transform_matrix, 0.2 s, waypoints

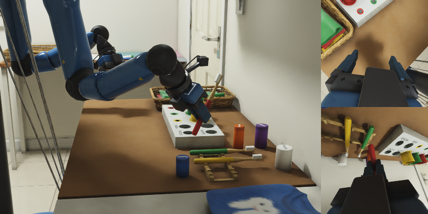R 323 -592 124, 65 4 -75, -7 100 -1, 14. L 377 -58 106, 8 -57 -82, -99 -15 1, 94. Base. Camera -384 -1379 447, 56 78 -27, 81 -58 0
right matrix: -0.752 -0.074 0.655 0.323 -0.059 0.997 0.045 -0.592 -0.656 -0.005 -0.754 0.124; gripper: 0.014
left matrix: 0.129 -0.988 0.083 0.377 -0.811 -0.153 -0.565 -0.058 0.571 0.005 -0.821 0.106; gripper: 0.094
base: 0.000 0.000 0.000

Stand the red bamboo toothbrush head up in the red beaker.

right matrix: -0.593 -0.234 0.770 0.343 -0.142 0.972 0.186 -0.538 -0.792 0.001 -0.610 0.125; gripper: 0.008
left matrix: 0.132 -0.987 0.091 0.377 -0.813 -0.161 -0.560 -0.058 0.567 0.000 -0.823 0.106
base: 0.000 0.000 0.001
